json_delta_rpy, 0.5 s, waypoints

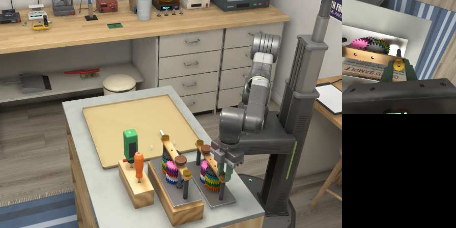R 316 560 128, 0 0 -100, -52 85 0, 26. Base. Camera 657 1628 1084, -12 -83 -55, -99 12 3

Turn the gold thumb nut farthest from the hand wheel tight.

{"arm": {"position": {"x": 0.7, "y": -0.5, "z": -0.1}, "rotation": {"roll": -0.2, "pitch": 0.1, "yaw": -60.0}, "grip": 0.00}, "base": {"forward": 0.1, "left": 0.0, "turn_left": 0.0}}
